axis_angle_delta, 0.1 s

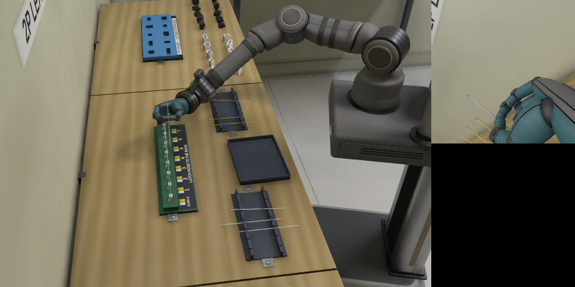R 592 278 930, -29 95 14, 95 29 -4, 0, tips 15 34 90, 17 42 92, 5 37 54. Base. Camera 323 1222 1647, 12 -77 -63, -99 -16 0

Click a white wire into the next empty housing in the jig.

position: 0.6 0.6 -0.1; rotation: -0.19 -0.11 -0.98 0.2; thumb: 0.0 0.4 -0.2; index: 0.0 -0.3 -0.2; middle: 0.0 0.0 0.0
base: 0.0 0.0 0.0
